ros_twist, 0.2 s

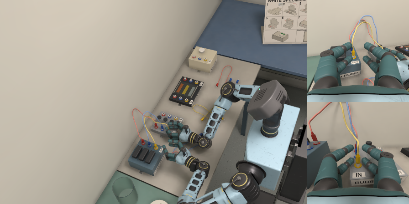R 579 -75 70, 100 -7 -2, -7 -100 0, 18, tips 18 -17 131, 19 17 131, -19 18 131, -19 -17 131. L 509 72 145, 96 -27 -2, -27 -96 0, 26, tips 19 21 131, 19 -21 131, -19 -21 131, -19 21 131. Base. Camera -11 815 1615, 38 -51 -77, -88 -45 -13

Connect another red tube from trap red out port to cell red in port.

right_twist: {linear: {x: -0.105, y: -0.004, z: 0.040}, angular: {x: 0.06, y: 0.02, z: 0.09}}
right_gripper: {position: 0.017}
right_thumb: {thumb_x: 0.000, thumb_y: 0.000, thumb_z: 0.000}
right_index: {index_x: 0.000, index_y: 0.000, index_z: 0.000}
right_middle: {middle_x: 0.000, middle_y: 0.000, middle_z: 0.000}
right_ring: {ring_x: 0.000, ring_y: 0.000, ring_z: 0.000}
left_twist: {linear: {x: -0.014, y: 0.001, z: 0.003}, angular: {x: -0.08, y: 0.15, z: -0.22}}
left_gripper: {position: 0.025}
left_thumb: {thumb_x: 0.000, thumb_y: 0.000, thumb_z: 0.000}
left_index: {index_x: 0.000, index_y: 0.000, index_z: 0.000}
left_middle: {middle_x: 0.000, middle_y: 0.000, middle_z: 0.000}
left_ring: {ring_x: 0.000, ring_y: 0.000, ring_z: 0.000}
cmd_vel: {linear: {x: 0.000, y: 0.000}, angular: {z: 0.00}}
